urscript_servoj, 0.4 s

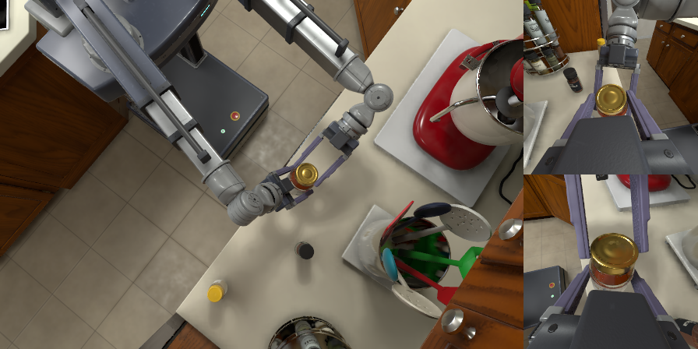R joints 14 80 79 43 -85 -86, 653 -151 986, 25 64 -73, 94 -34 2, 69. L joints -9 116 123 62 -88 -87, 657 -135 1049, -11 -88 -47, -99 10 3, 58. Torso joints 671. Camera 650 -319 1887, -10 13 -99, 80 60 0
servoj([0.2389, 0.080, 0.079, 0.7470, -1.4784, -1.5069]) # right
rq_move(35) # right
servoj([-0.1502, 0.116, 0.123, 1.0870, -1.5446, -1.5203]) # left
rq_move(70) # left
set_torso([0.671])

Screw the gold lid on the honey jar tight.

servoj([0.2362, 0.110, 0.109, 0.7422, -1.7317, -1.6754]) # right
rq_move(67) # right
servoj([-0.1592, 0.144, 0.151, 1.0746, -1.7689, -1.7219]) # left
rq_move(101) # left
